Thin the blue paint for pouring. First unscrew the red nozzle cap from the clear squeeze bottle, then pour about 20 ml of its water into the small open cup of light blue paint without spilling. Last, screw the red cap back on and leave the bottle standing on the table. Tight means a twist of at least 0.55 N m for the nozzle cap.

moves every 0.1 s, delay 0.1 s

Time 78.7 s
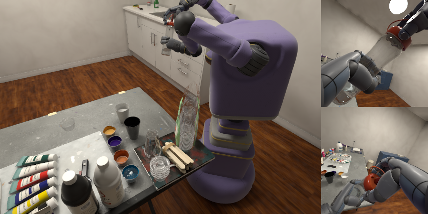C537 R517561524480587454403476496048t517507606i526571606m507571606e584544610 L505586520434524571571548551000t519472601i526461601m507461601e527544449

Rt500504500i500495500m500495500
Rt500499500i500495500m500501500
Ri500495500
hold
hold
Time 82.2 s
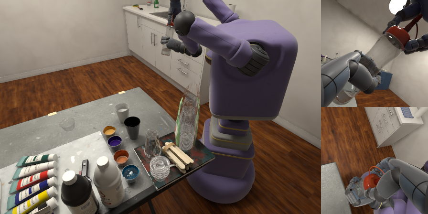C537 R517561524481587455543548576040t517511606i526567606m507567606e567526576 L506586520434523572572548550000t519472601i526461601m507461601e527544448

R501498498495514493500m500478493
R502498498495515493500
R502498498495515493500
R502498498495515492500
R501498497495515492500t510552476
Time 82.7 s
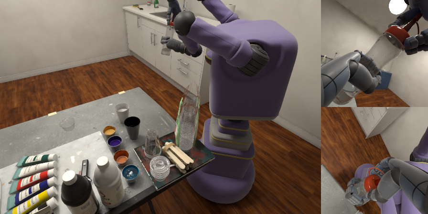C537 R517561524481587455566545560041t511510605i526567606m507567606e565527574 L506586520435523572572548550000t519472601i526461601m507461601e527544448

R501498497495515493500
R502498497495516493500
R502497498495517492500e499502500
R501497498495516493500t515552477i500463482
R501497497495515494500
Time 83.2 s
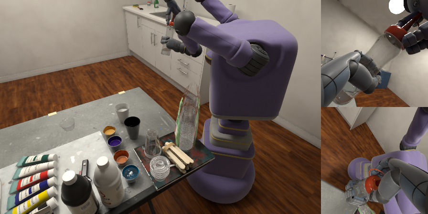C537 R517561524482588456585537539041t505510604i526567606m507567606e564529573 L506585520436523573573547549000t520472601i526461601m507461601e527544447

R501497497495512495500t519552477
R501497497495509497500
R501497497496507498500
Rt519553476
hold
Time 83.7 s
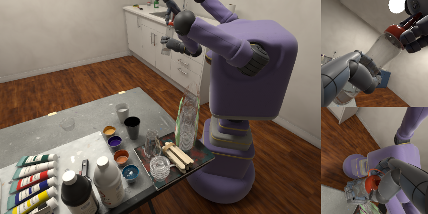C537 R518561524482588456591532527041t507510604i526567607m507567607e563530574 L506586520437524574574547548000t520472601i526461601m507461601e527543447

hold
Rt511530494i500480493m499488497
Rt499500500i500501500m500501500
Rt500498500i500502500m500502500
Rt498496499i500504500m500504500
